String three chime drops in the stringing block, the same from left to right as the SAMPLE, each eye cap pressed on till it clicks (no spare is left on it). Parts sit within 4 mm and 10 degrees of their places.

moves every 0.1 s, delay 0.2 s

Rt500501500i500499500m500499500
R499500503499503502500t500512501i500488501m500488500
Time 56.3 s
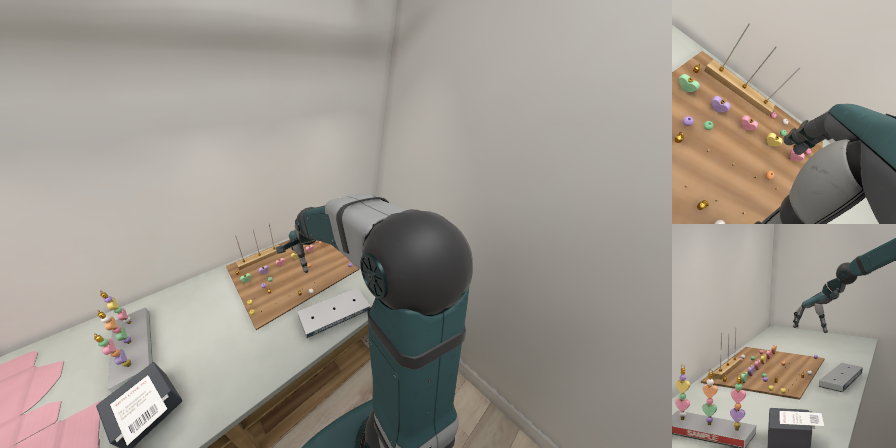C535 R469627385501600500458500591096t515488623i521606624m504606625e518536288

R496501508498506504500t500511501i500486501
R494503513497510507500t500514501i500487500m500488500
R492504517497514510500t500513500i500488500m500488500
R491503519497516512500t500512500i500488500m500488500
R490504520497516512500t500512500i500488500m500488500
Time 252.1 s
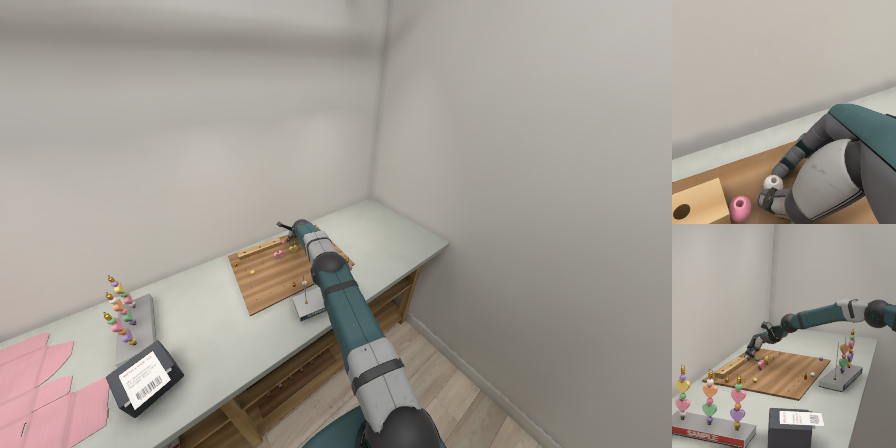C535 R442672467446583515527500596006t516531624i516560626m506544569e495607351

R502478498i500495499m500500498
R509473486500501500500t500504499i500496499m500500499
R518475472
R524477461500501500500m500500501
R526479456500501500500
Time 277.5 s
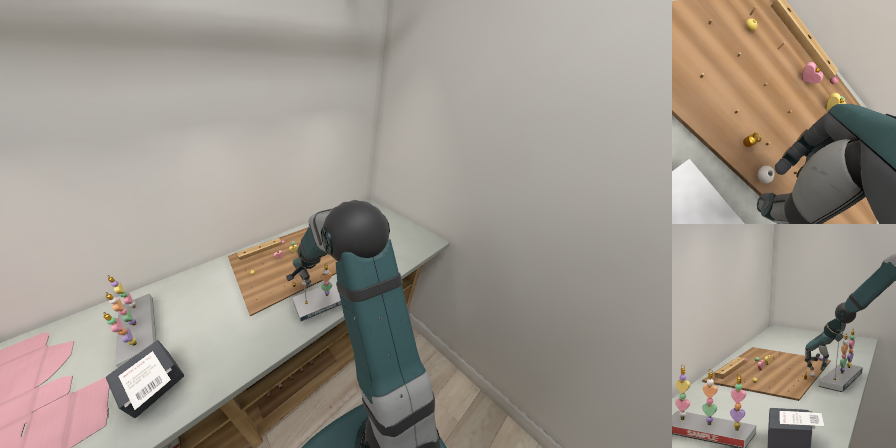C535 R470665394516599495446512583012t515527624i515567625m506543574e506549315

R497515505
R499510502
hold
hold
Rt500504500i500497500
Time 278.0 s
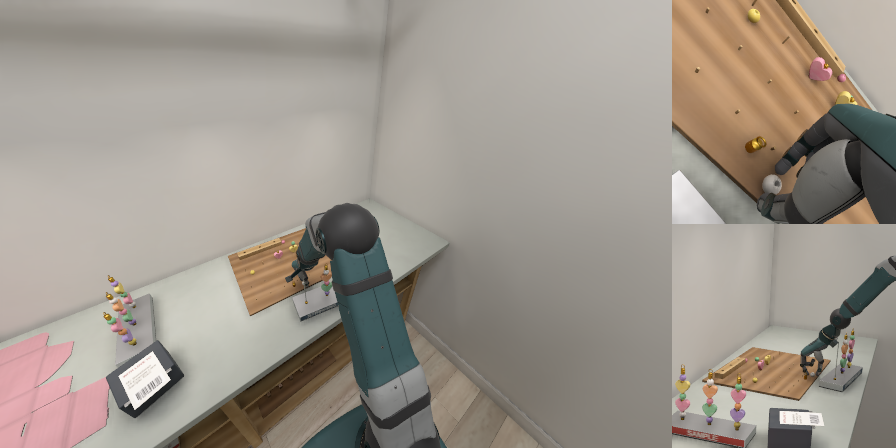C535 R468671397515599495446512583012t515527624i515566625m506543574e504553320

hold
Ri500496500
Rt500503500i500496500
Rt500503500i500496500
Ri501495500
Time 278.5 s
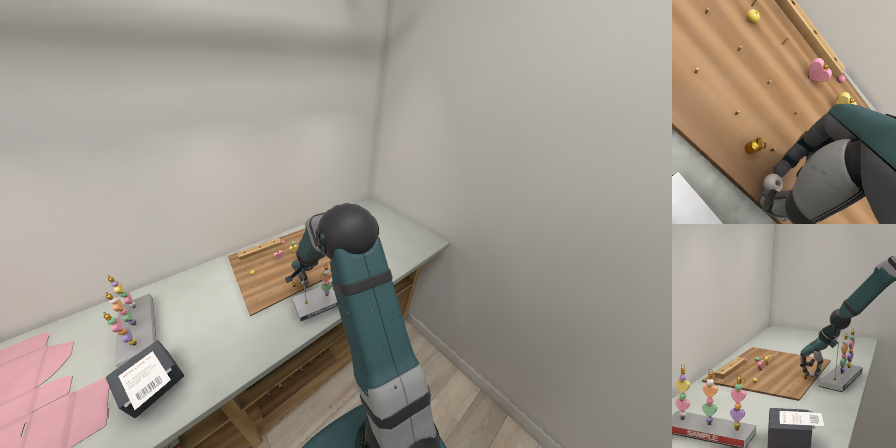C535 R468671397515599496446512583007t515531624i515564625m506543574e503553320

Rt500501500i500498499
Rt501503499i501495498m500500498
Rm500500497
Rt501505499i501495499m500500497
Rt500505499m500500497
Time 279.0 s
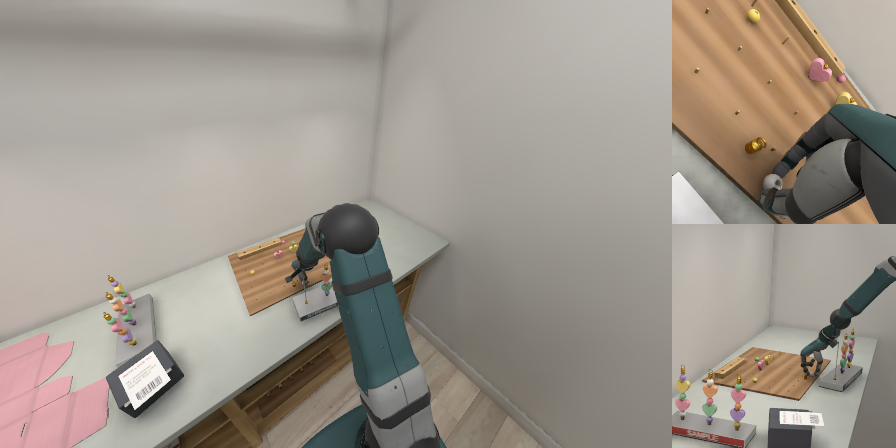C535 R468671397515599496446512583005t515532624i516561625m506544573e503553320

Rm500500497
Rm500500497
R501500499
R501491499m500500497
R500480499
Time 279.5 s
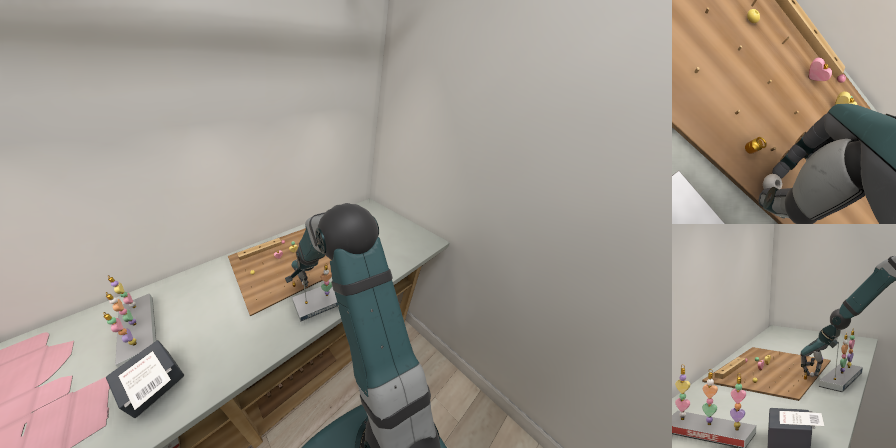C535 R468671397515599496446512583005t515532624i516561625m506544569e503553320

R500466497
R501458494
R503456486500499500500
R504457478
R504459473500498500500
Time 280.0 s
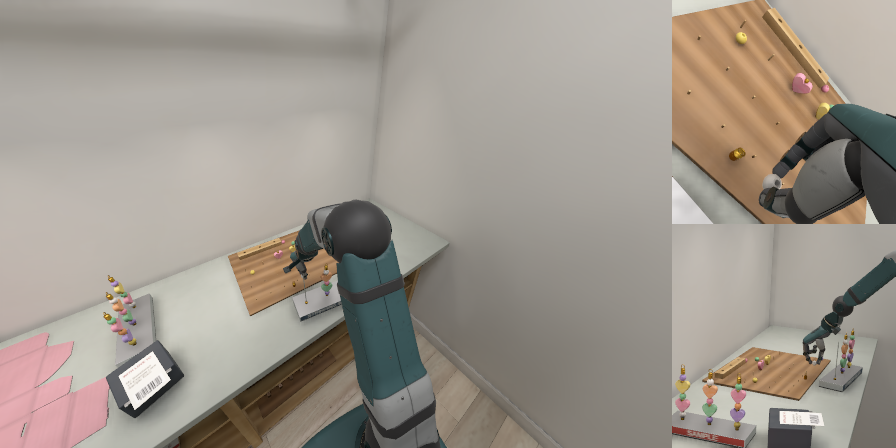C535 R468657395515599496446512583005t515532624i516561625m506544566e506548313

R504459471
R505461470499498500500
R505463470499498499500
R504471473499498499500
R503480479499498500500
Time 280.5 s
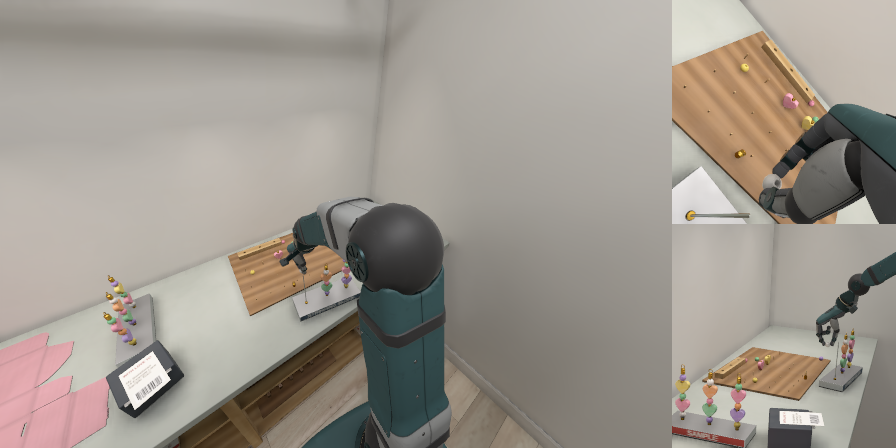C535 R470636381515599497443511582005t515532624i516561625m506544566e514538294

R501490488
hold
hold
hold
hold
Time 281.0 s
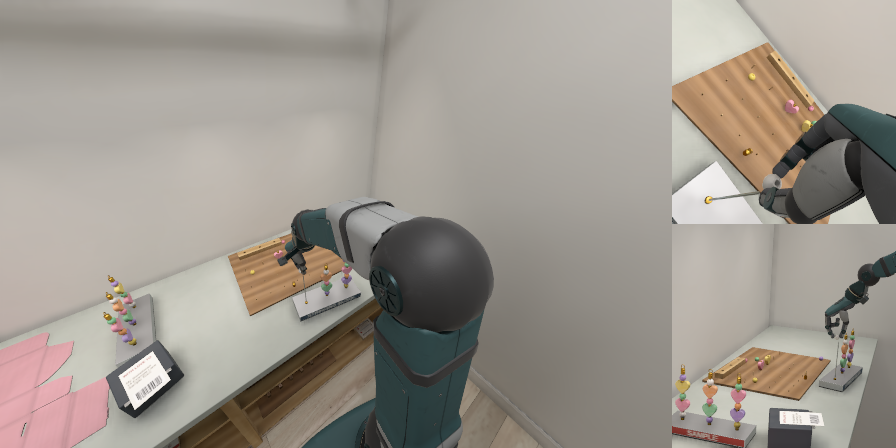C535 R471629374515599496442512580005t515532624i516561625m506544566e519536283

R502502497500500500500
R504505494
R504507495
R502508498
R500514500
R500519500
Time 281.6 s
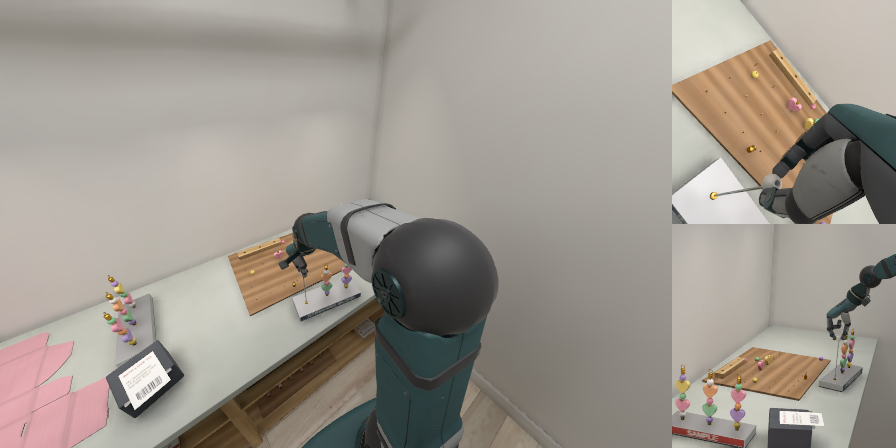C535 R472630373516599496442512580005t515532624i516561625m506544566e519536283

R500520500501498499500
R500517499502495498500
R499510498505490497500
R499504498507487495500
R499501498509485495500
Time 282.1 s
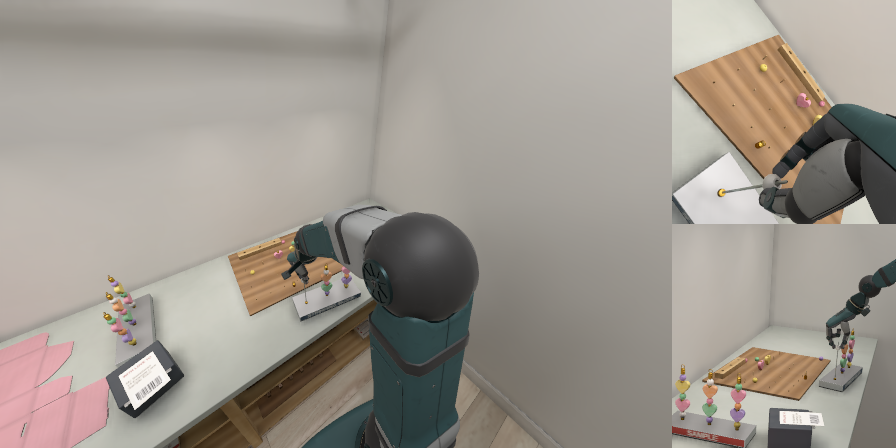C535 R473639372517599498439512579005t515532624i516561625m506544566e518536286

R499501498509485495500
R500501497510485495500
R500501497511485495500
R500502497512486495500
R500502497512487496500
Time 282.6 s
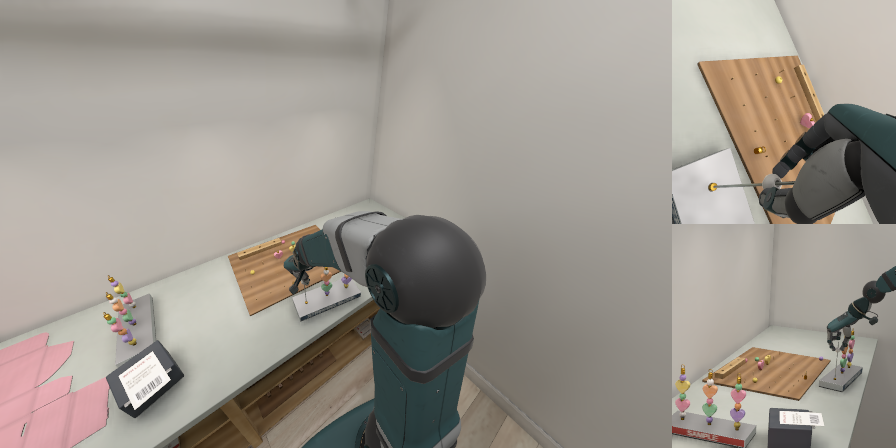C535 R472640372524595518422508563005t515532624i516561625m506544566e518536284

R500502497513488496500t501505499i500496499
R500503497514488496500
R500509497513490497500t500503499i500497499
R500516498510493498500i500498500
R500529499506496499500t499500501i500499501m500500508
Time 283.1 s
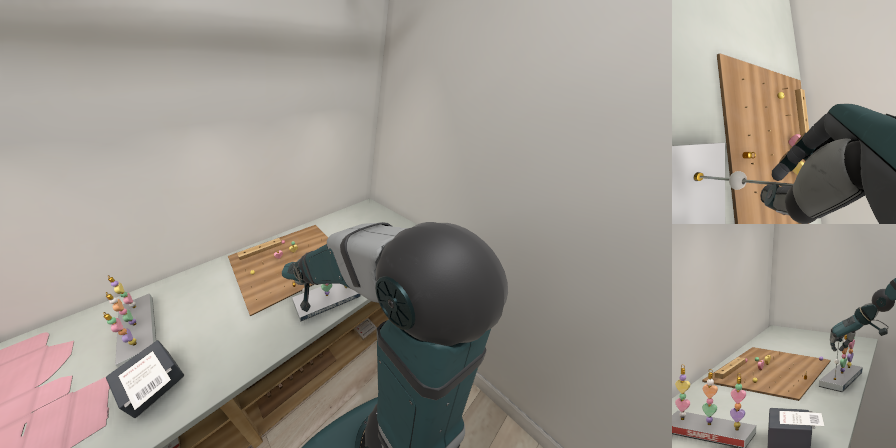C535 R472641372524586544410502544000t516536623i516558624m506544566e520535280

R500539500
R500543500t499501501i500498501
R500539500t500503500i500496500
R500528499t500504500i501495500
Rt500504500i501495499
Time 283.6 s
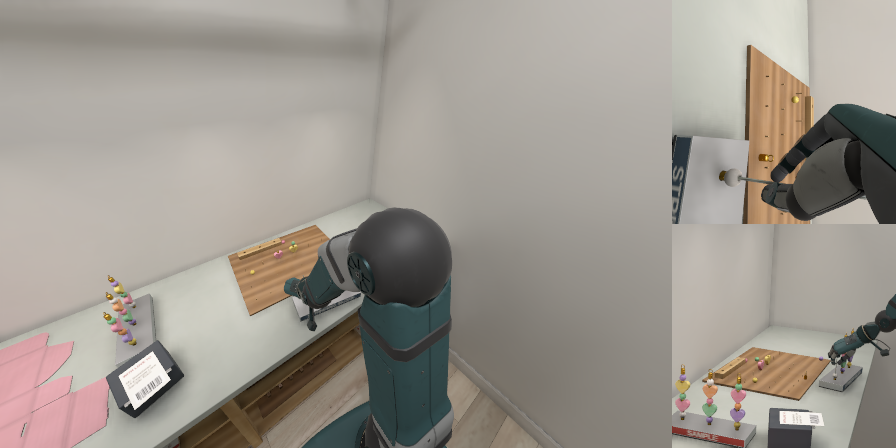C535 R472653371522581554407500538000t515537624i516557625m506543573e513538292

Rt500501500i500498499
Rt501505498i501495498m500500498
R500502500m500500497
Rm500500497
Rt501504499m500500497
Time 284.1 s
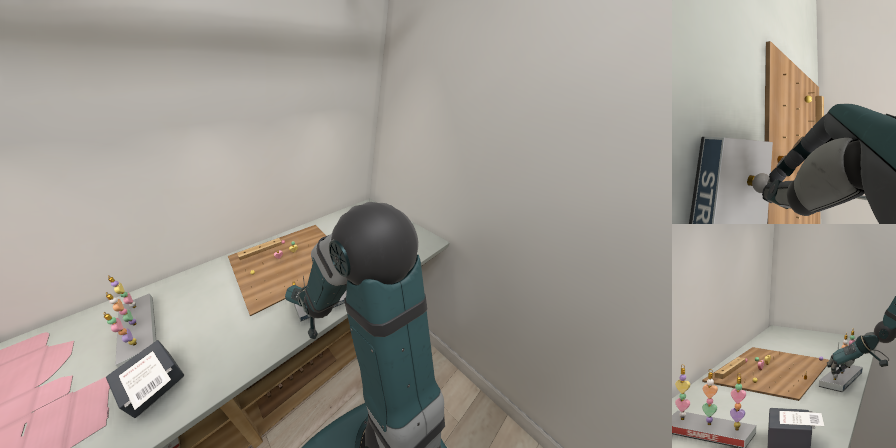C535 R472662372522581555407500538000t515539624i516554625m506544573e510540298

R500500500500500500500
Rm500500497
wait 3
Rt500502499i500498499
Rt500500499i500499500
Rt500498500i500502500
Rt500496500i500504500
Rt500489500i499512499m500500502
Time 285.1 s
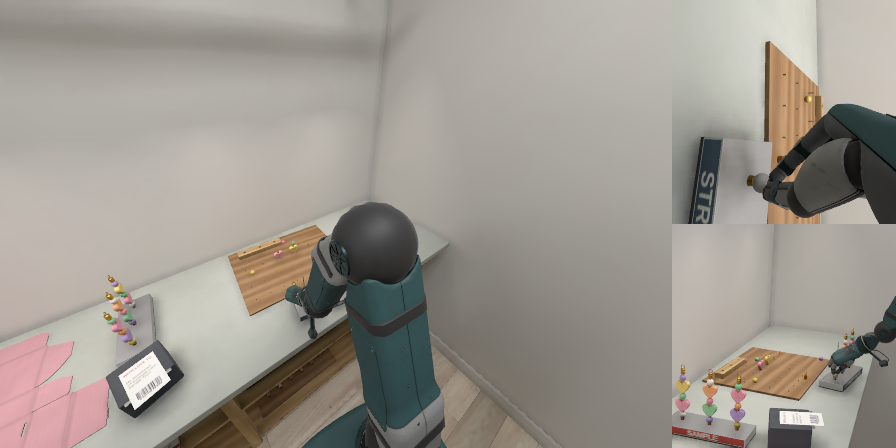C535 R472662371522581555407500538000t515538624i516554625m506544568e510540298

Rt501488500i499516499
Ri499511500m500500502
Ri499504501m500500502
Rm500500502
Ri500499500m500500502
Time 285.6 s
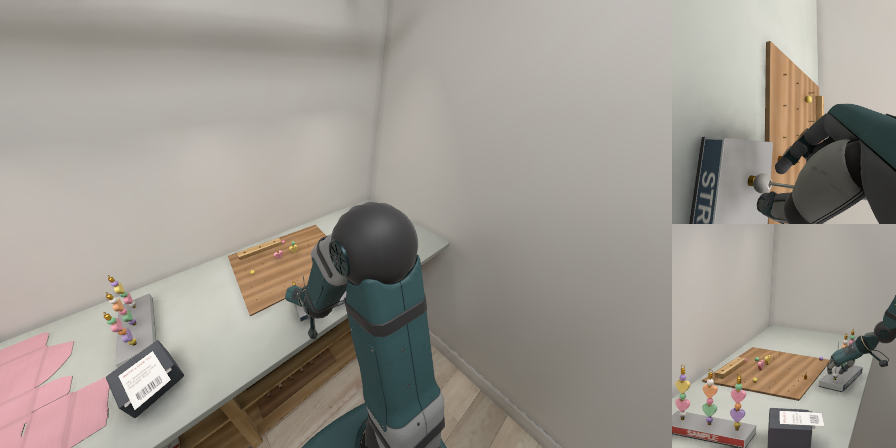C535 R472662371522581555407500538014t515526624i515569625m507544569e510540298

R500492499m500500502
R499479497500499500500m500500502
R498463495m500500502
R497450494500499500500m500500502
R496443494499499500500
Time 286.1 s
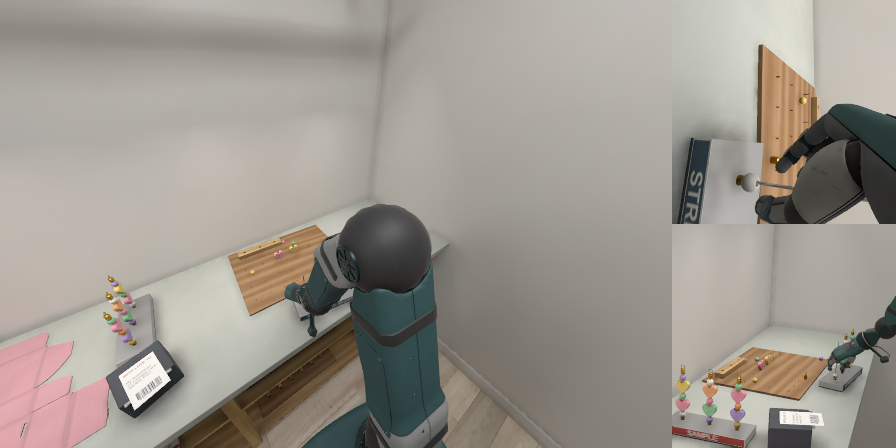C535 R472659371522581555407500537016t515525624i515569625m507543572e512539294

R495442496499499500500
R490451509497502501500t500501500i500498500
R482467529493506503500t500504499i500495499m500500498
R475488545489510504500t500501500i500499500m499500500
R473506552488512505500t500504499i500496499m500500498
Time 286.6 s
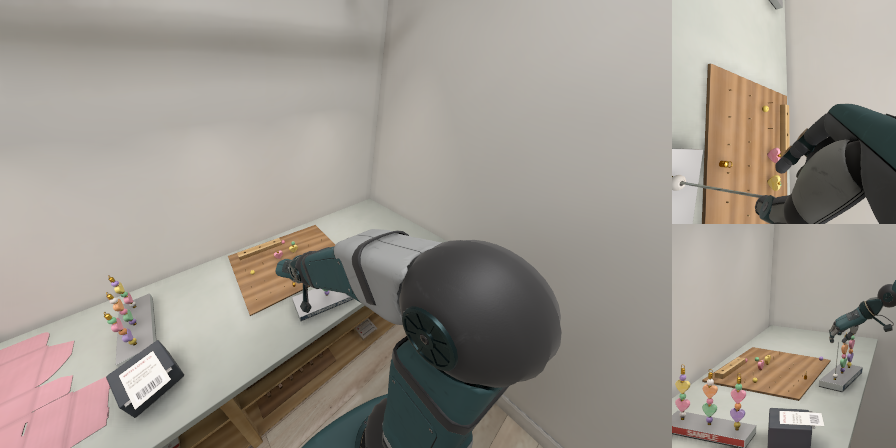C535 R469632370521582554407500536016t515525624i515568625m507543574e523535274

R474517551489512506500t500499500i500501500m500500501
R475523550491512506500t500503500i500497500m500500499
R476527549491513507500i500497500m500500497
R476529548492513507500
R477530547492514508500t500498501i500503501m500500502
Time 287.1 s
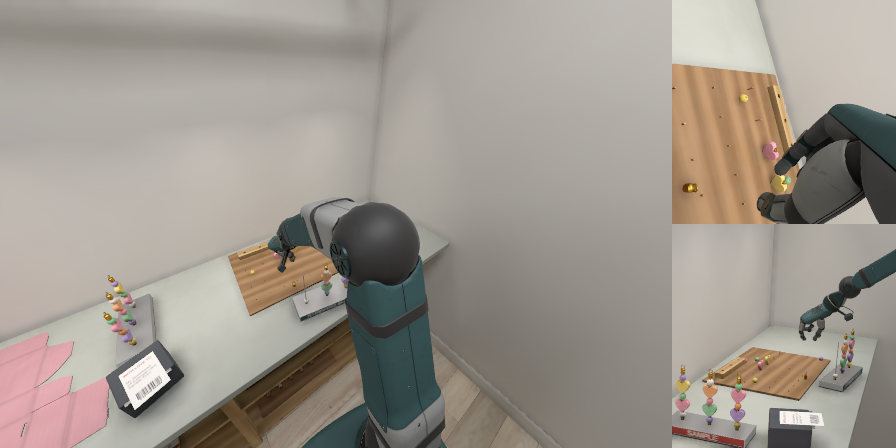C535 R456636396521593530417501556010t516528623i515565625m506543573e510540298

R477531547493514508500m500500502
R477531547493515509500m500500502
R477531547493515509500m500500502
R479528542495514508500
R483524535496511507500
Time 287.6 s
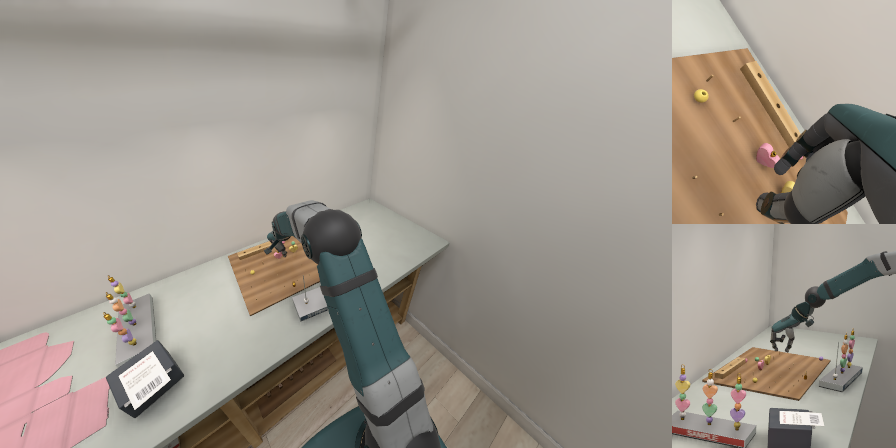C535 R445650417515598512432501573012t515527624i516566626m507543572e497557323

R489516523498508505500
R495508511500504503500
hold
hold
R496505505
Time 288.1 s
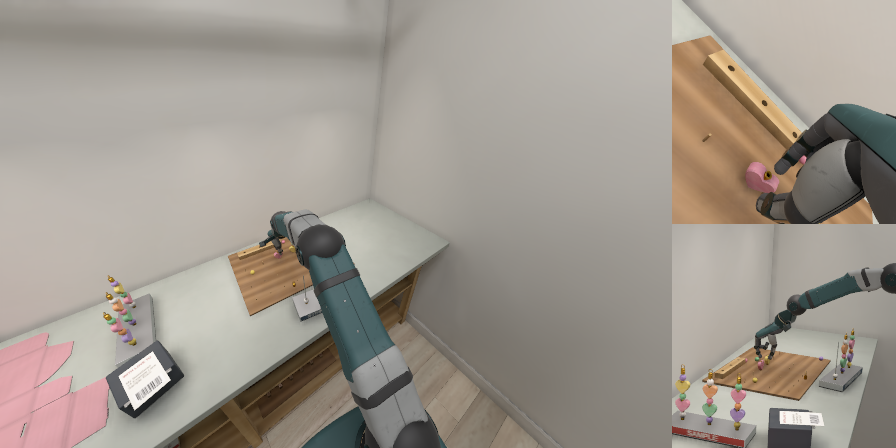C535 R437660431506600503445501584012t515527624i516567626m507543574e491574335

R493509509
R494513509
R496513505
R499513502
R499513501
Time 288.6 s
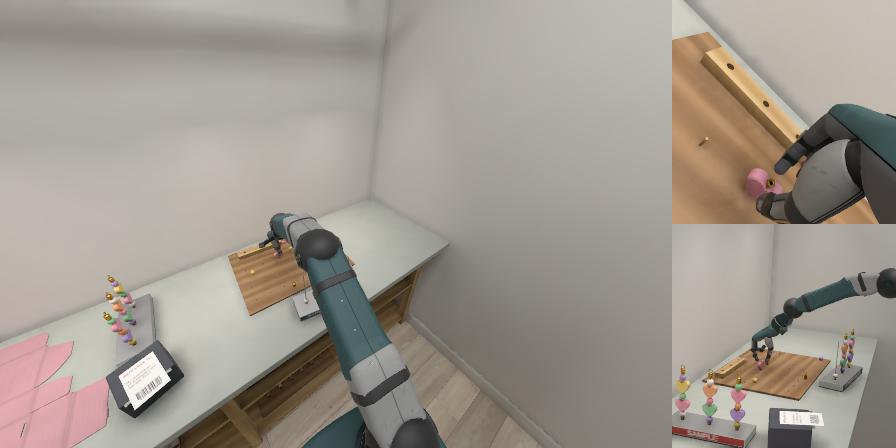C535 R435663434506600503445501584012t515527624i516567626m507543574e490578337

R500508500
hold
hold
Rt500506500i500494500
hold
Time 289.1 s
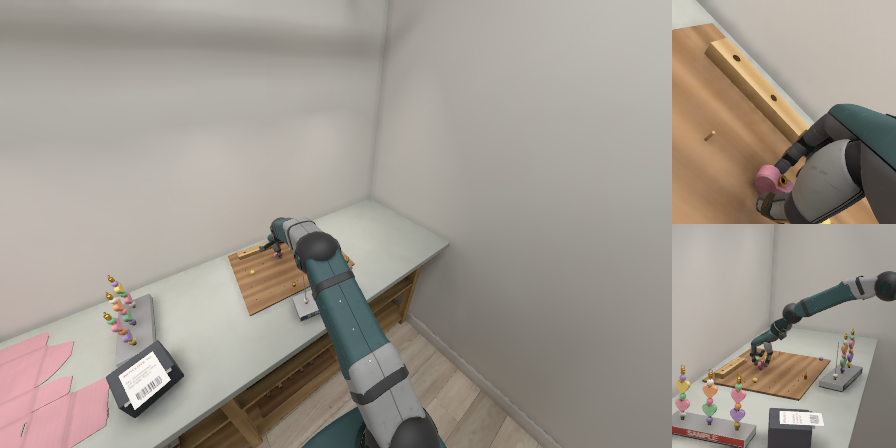C535 R435668435506600504445500584012t515527624i516567626m507543574e489581339

Ri500493500
Rt500505500i501493500
Rt500504500i501493500
Rt499501500i500497499
Rt500504498i501494497m500500499
